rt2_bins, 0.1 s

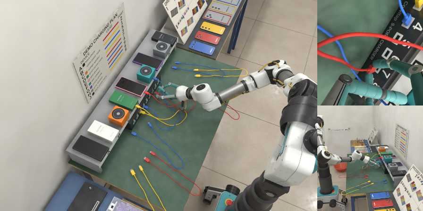R 659 -293 36, 84 -1 -55, 55 1 84, 40, tips 0 53 154, 12 5 201, -12 5 201. Base. Camera 223 572 1385, 25 -49 -83, -90 -44 -1

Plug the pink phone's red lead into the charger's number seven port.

0 129 128 128 128 128 128 218 128 128 128 128 128 128 128 128 128 128 128 128
